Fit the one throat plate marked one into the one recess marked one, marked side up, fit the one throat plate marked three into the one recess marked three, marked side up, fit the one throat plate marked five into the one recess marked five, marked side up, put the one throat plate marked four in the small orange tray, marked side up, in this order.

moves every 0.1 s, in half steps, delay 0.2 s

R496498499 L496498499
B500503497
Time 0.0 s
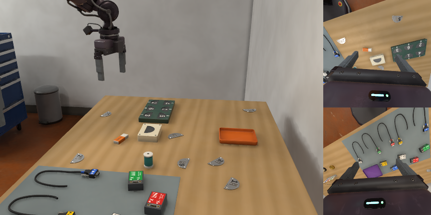C522 R427549349500600500549500587110e344468327 L456570509500600500549500587110e410478445

B500510490
B501520481
B501530472
B502538464
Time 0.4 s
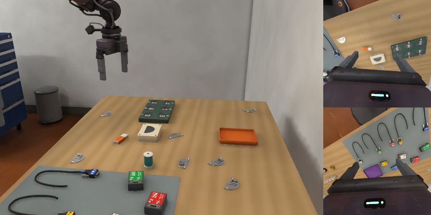C522 R428549350500600500552500585110e345468330 L463569508500600500552500585110e415478446

B503543458
B503547455
B503548454
B503548453
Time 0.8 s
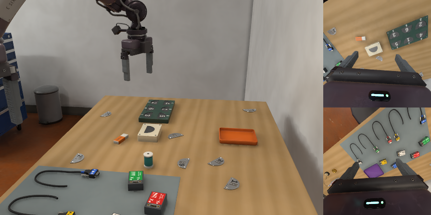C522 R434549353500600500562500579110e348468343 L486570506500600500561501579110e432478450

B503545456
B502541460
B502535467
B501527475
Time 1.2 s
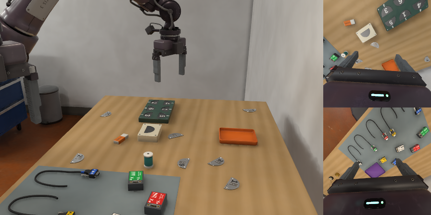C522 R439549355500600500572500570110e353468357 L512570500499600500571500570110e450478451

B500517483
B500507492
R492498498
hold
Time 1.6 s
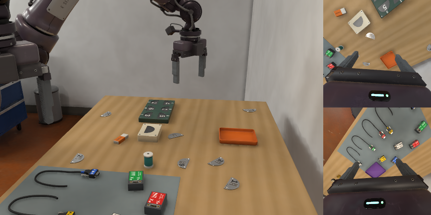C522 R442549355500600500575500566110e355467362 L523570496500600500575500566110e458478450

hold
hold
hold
hold
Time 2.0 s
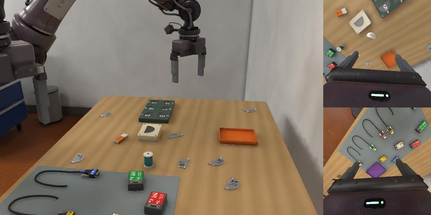C522 R441549355500600500575500566110e356468362 L522570496500600500575500566110e458478451

hold
hold
L502504486500502500460
R498500501 L507512471500506498460
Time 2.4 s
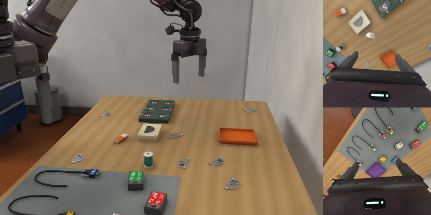C522 R442549355500600500575500566110e356468362 L522570496500600500575500566110e458478451

L513520456500514498460
L517524440500524500500
L518530430500532500460
L518532428500536500460
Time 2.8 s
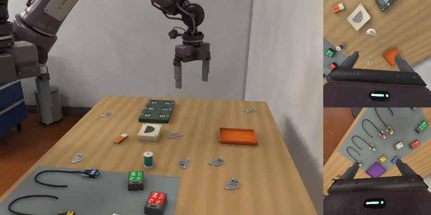C522 R442550355500600500575500566110e356468362 L526575484500600500584500555086e460480445

L521530427500536500473
L523530427500534500500
L521532427498534500500
L521532427498536500500
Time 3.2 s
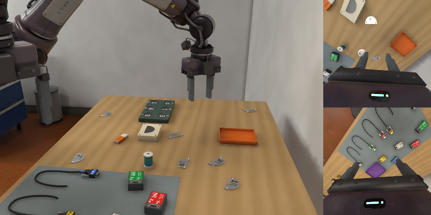C522 R442550355500600500575500566110e356468362 L531582470500600501594500534052e463484437

L521530427500536498500
L521530427500534498500
L521530427500534500500
L521532427500534500500
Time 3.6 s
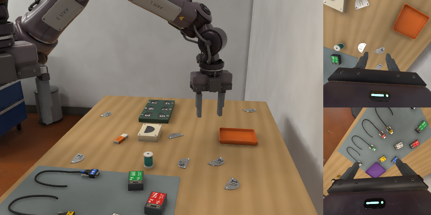C522 R442550355500600500575500566110e356468362 L537590452500600500600500504052e466489430

L521532427498536500500
L521532427498536500500
L520532429500534498500
L520532429500534498500
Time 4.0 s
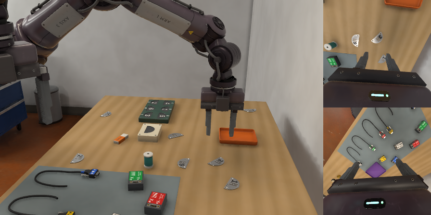C522 R442550355500600500575500566110e356468362 L541597438500600500598500480052e469497424

L516538436498534500500
L513544448498530500500
L508542469500524500500
L503536486500520498500
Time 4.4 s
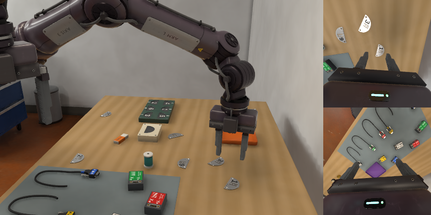C522 R442550355500600500575500566110e356468362 L546606423500600500590500456052e472506420

L499520496
L496504499
hold
L496498501500500500500
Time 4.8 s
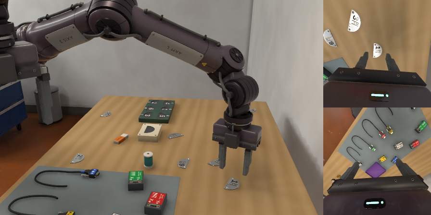C522 R442550355500600500575500566110e356468362 L546611421500600500586500448052e473510419

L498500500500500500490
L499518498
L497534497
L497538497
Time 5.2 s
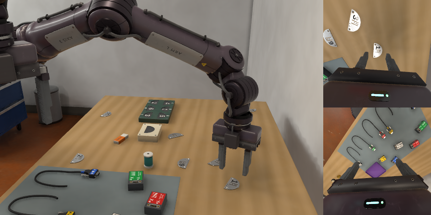C522 R442550355500600500575500566110e356468362 L546613421500600500586500448052e474511419

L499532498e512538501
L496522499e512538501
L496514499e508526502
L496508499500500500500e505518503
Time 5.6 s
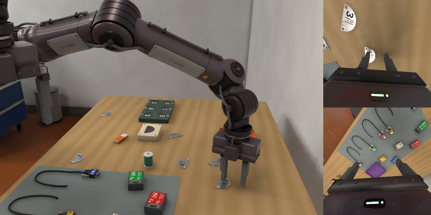C522 R442550355500600500575500566110e356468362 L547621421500600500586500448042e475518418

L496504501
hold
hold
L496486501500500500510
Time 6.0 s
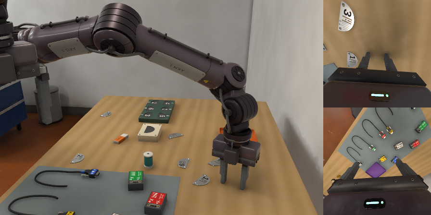C522 R442549355500600500575500566110e356468362 L547622420500600500586500448042e476519418

L493470502500502500500
L485450502500508500500
L470440505500510500500
L447452507500514500500
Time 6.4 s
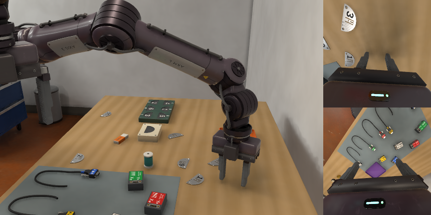C522 R442550355500600500575500566110e356468362 L545614421500600500584500445052e474515417

L428474515500514500500
L428494515500512500500
L439510513500512500500
L461524508500510502500
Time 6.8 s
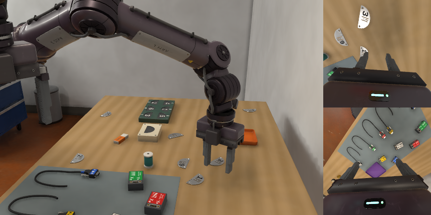C522 R441549355500600500575500566110e356468362 L532610423500600500579499438052e465507407

L480528505501506502500
L491518502
L496504501
hold
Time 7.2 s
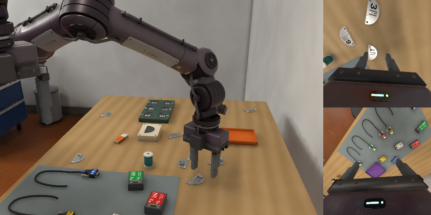C522 R442550355500600500575500566110e356468362 L527615425499600500575500434052e464509404

hold
hold
hold
L498496501
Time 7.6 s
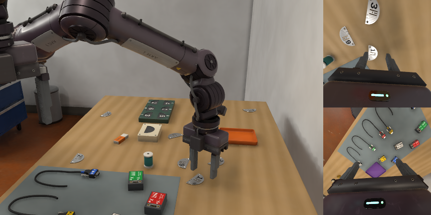C522 R442550355500600500575500566110e356468362 L527615425499600500575501434052e464509404

L496496501
hold
L496496499
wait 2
L485514502500502498490
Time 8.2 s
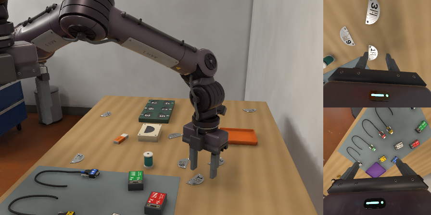C522 R442550355500600500575500566110e356468362 L527615425499600500575501434052e464509404

L472530503
L475530502
L485522500
L493514502
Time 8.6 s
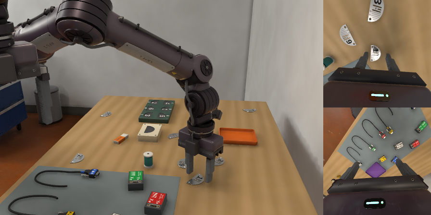C522 R442550355500600500575500566110e356468362 L523620425500600500575500434042e463511402

L498508501
hold
hold
hold
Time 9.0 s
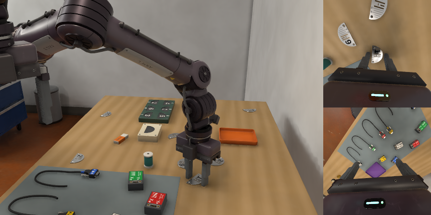C522 R442549355500600500575500566110e356468362 L523622425500600500575500434042e463512401

L498500500500500500485
hold
hold
hold
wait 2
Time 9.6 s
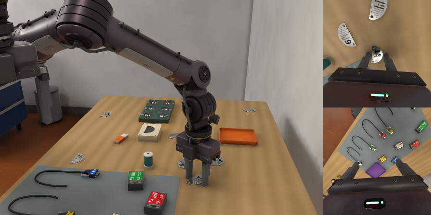C522 R442550355500600500575500566110e356468362 L523622425500600500575500434031e463512401

L496498501
L496486501500502500494
L496468501500506500500
L497450505500518500500
L494440515500530500500
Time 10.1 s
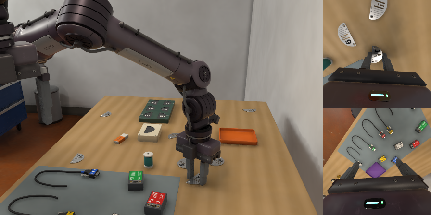C522 R442550355500600500575500566110e356468362 L523619425500600500573500432031e462510401

L489442543500542500500
L484450572500552500500
L480470592500556502500
L480490600500556502500
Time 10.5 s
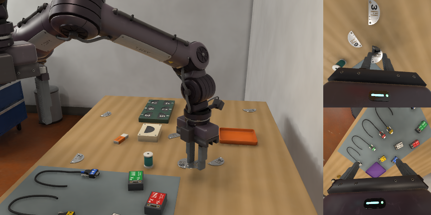C522 R442550355500600500575500566110e356468362 L521607434500600500549500413031e461506402

L479498604500556500500
L478498604500558500500
L478498602500558500500e537510551
L478498604500556500500e535500558
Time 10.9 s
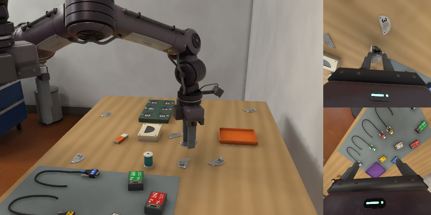C522 R442550355500600500575500566110e356468362 L518606454500600500514500401031e468511408

L478498604500556500500e533496566
L478498602500558500500e530498570
L480498602500558498500e528508569
L480498602500556498500e524504576
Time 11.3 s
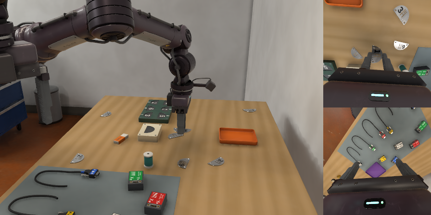C522 R442549355500600500575500566110e356468362 L514606477499600500471499404031e475510422

L478496604500556500500e520504582
L478496604500558500500e515502586
L478498602500558500500e511506587
L480498602502556499500e504504588
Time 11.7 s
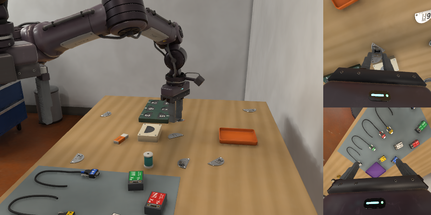C522 R442550355500600500575500566110e356468362 L509606503500600499429499429031e479511440

L480498602502556499500e499510591
L478498602500558500500e492510595
L478498602500558500500e486514595
L480498600500556498500e479516596
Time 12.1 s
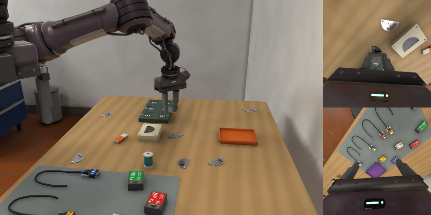C522 R442550355500600500575500566110e356468362 L506606522500600500408500461031e479512460

L480502592500550498500e475520591
L483508576500544500500e474524578
L487518552502534500500e481528557
L492522531502524499500e490524532
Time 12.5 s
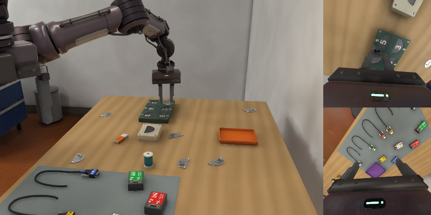C522 R442550355500600500575500566110e356468362 L502607544500600499400500500031e474516479

L497514514502514499500e493512519
Le496506509
L496498499500500500500
hold
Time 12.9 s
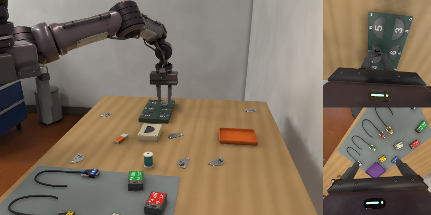C522 R442550355500600500575500566110e356468362 L502611550500600500401500516031e473519483

hold
L500506502508500502500
L500514502516500502500
L500514500518502503500
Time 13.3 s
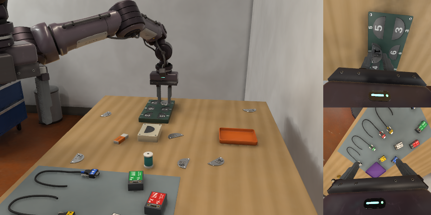C522 R442549355500600500575500566110e356468362 L501612550499600503401499516031e473519482

L499514498514500503500
L496514499508500502500
L496510501
L498504500
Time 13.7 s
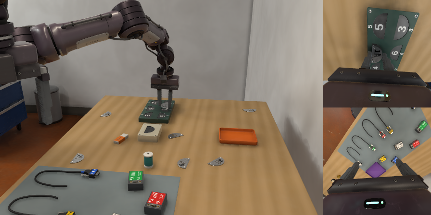C522 R442550355500600500575500566110e356468362 L502615550497599512401495516031e477519475

L499500498
L500498494
L501498494496500499500
L500500498493500496500
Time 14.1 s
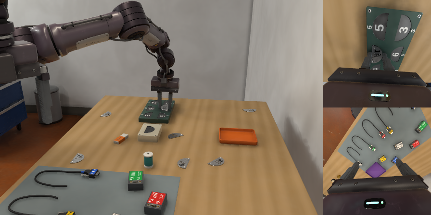C522 R442550355500600500575500566110e356468362 L502616550497599513401495516031e477519475

L496502501491500496500
L494502500491500496500
L496500501492500498500
hold
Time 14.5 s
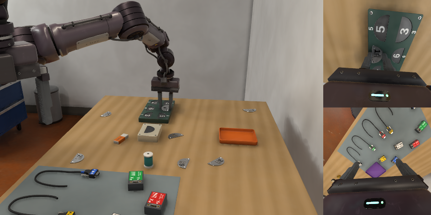C522 R442550355500600500575500566110e356468362 L502617549499600508401498516031e475520479

hold
hold
L496498499500500498510
L496498499500500498506
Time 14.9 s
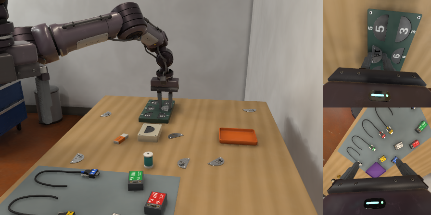C522 R442550355500600500575500566110e356468362 L502617549500600505401499516031e475520481

L498498501500500500500
hold
hold
hold
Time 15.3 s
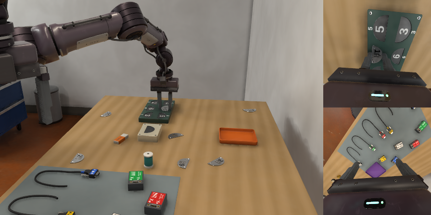C522 R442550355500600500575500566110e356468362 L502617549500600505401499516038e475520481

L496498499496500499477
L497498497492500500500
L496498499492500500500
hold
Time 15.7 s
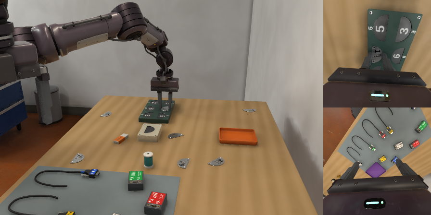C522 R442550355500600500575500566110e356468362 L502617549500600503401500516016e474521483

L496498499498500500500
L497500497
hold
hold
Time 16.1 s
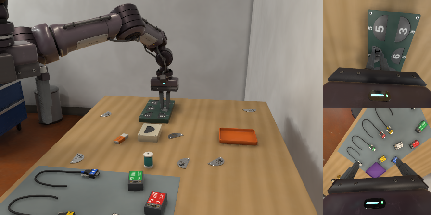C522 R442550355500600500575500566110e356468362 L502617549500600500401500516014e473522484

hold
L498482500500502500500
L500462494500504500538
L509450471500508500500
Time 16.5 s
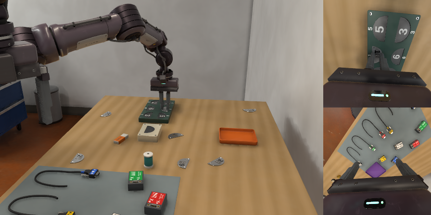C522 R442550355500600500575500566110e356468362 L502616549500600500401500517014e473521484

L518448447500514500500
L528464423500516500500
L534486408500518500500
L536498402500518500500
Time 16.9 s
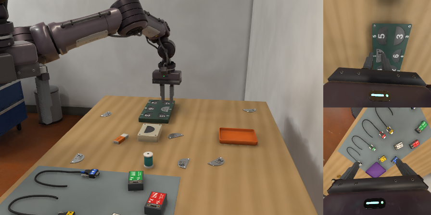C522 R442550355500600500575500566110e356468362 L506606538500600500403500526038e477515473

L535498404500518500500
L535498404500518500500
L535498404498518501500
L536498402498518501500e499490438
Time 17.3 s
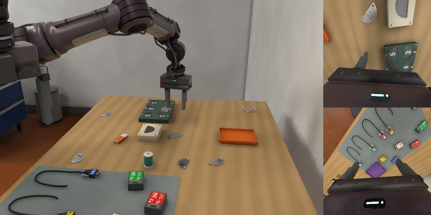C522 R442550355500600500575500566110e356468362 L515606517500600501408500539052e480512454

L535498404500518500500e497490439
L535498404500518500500e495494439
L535498404500518500500e494498445
L536498402498518500500
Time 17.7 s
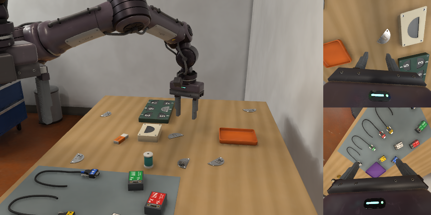C522 R442550355500600500575500566110e356468362 L523606495500600500414499551052e479510440

L535498404498520500500
L535496404500520500500
L535496404500518500500
L535498404500518500500
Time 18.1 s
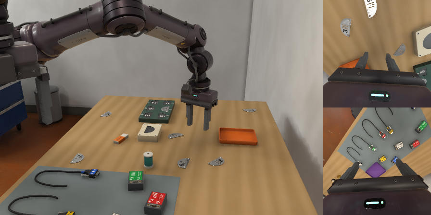C522 R442550355500600500575500566110e356468362 L532606471499600500424499565052e477510429

L535502406500518500500e495506478
L531514419498516500500
L525526436499514498500
L511536464500512498500
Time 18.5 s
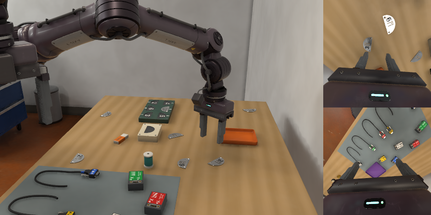C522 R442550355500600500575500566110e356468362 L540609452499600500433499574052e475511423

L502536484500508500500
L499522498
hold
hold
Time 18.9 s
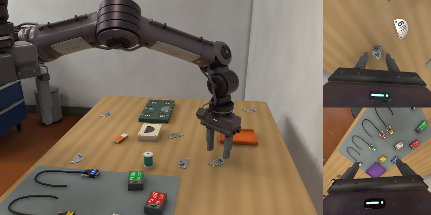C522 R442550355500600500575500566110e356468362 L541615448499600500436499577052e476516421

L496496499
hold
hold
L498512501500500498490
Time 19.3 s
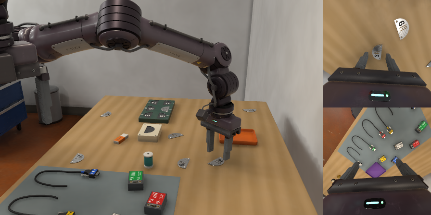C522 R442550355500600500575500566110e356468362 L541615448499600500436499577052e476516421

L498526501
L498528500
L498522500
L496512499
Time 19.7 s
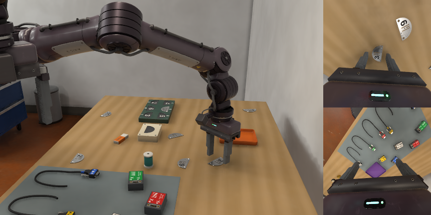C522 R442550355500600500575500566110e356468362 L541620448500600500436500577042e477519421

L496506501
hold
hold
hold
